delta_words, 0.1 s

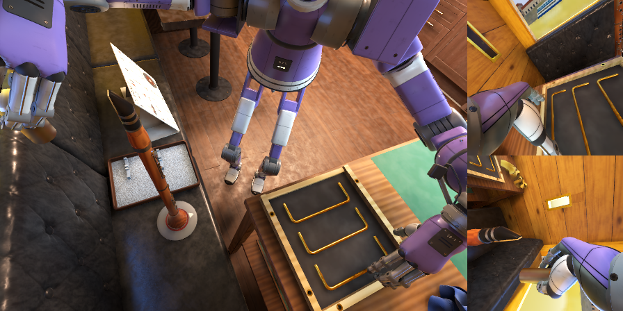R -234 219 184, -58 75 -32, 48 0 -88, 24, tips 14 28 124, 23 66 125, 6 66 125, -11 43 55. L 385 489 67, 1 100 0, 72 -1 70, 96, tips 15 12 123, 21 -106 124, 4 -106 125, -13 -107 122. Base. Camera 936, 8 86 51, 100 -9 0

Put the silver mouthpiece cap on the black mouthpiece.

R right 29 up 41 away 12 tipnear 1 ccw 2 tipleft 1 close 15t502527490i498486496m500486495r500500500 L right 0
